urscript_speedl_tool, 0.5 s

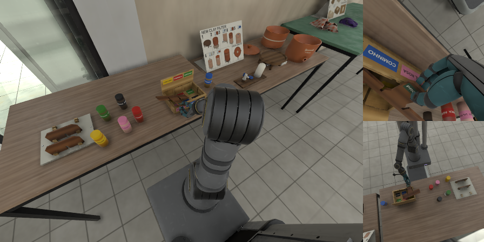R 7 526 496, -57 18 80, -21 91 -36, 14, tips 13 26 104, 18 53 105, 3 51 105. Base. Camera 595, 0 80 60, 100 0 0

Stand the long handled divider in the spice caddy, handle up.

speedl(in_tool([0.000, 0.000, 0.003, 0.00, 0.00, 0.00]), a=5)
rq_move(255)
set_thumb([0.000, 0.011, 0.000])
set_index([0.000, -0.011, 0.000])
set_middle([0.000, -0.013, 0.001])
set_base([0.000, 0.000, 0.000])
